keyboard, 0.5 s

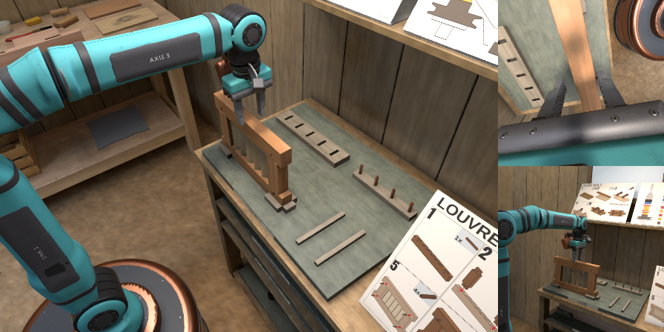R -43 537 736, 0 100 -1, -85 0 -52, 50. Base. Camera 771, -6 70 72, 100 9 0

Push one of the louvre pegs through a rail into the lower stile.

> d109 f28 s15 k13 e12 l8 x26
